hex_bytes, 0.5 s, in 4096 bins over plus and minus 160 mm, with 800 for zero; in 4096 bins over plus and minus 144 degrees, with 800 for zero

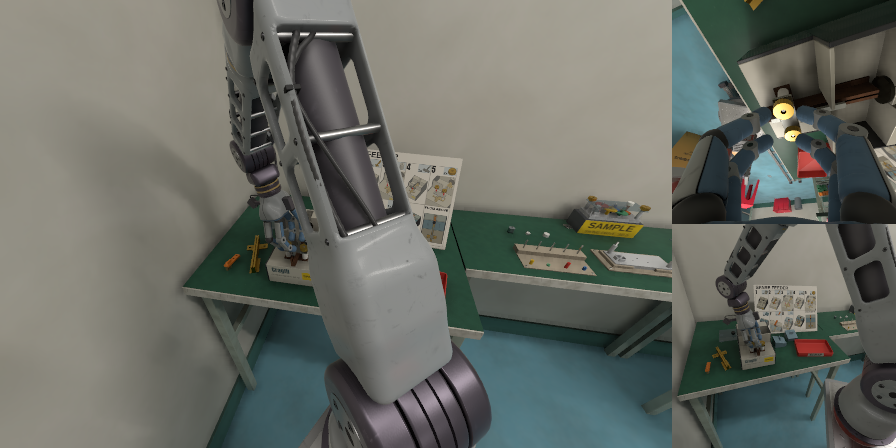R -121 455 529, 26 96 -12, 42 -1 91, 27, tips 18 -21 146, 18 22 146, -18 21 146, -18 -21 146. Base. Head -50 37. Camera 1388, 0 60 80, 100 0 0

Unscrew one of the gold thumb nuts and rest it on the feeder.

86B74E7DC903801B57C92800800800800800800800800800800800800800800800800800
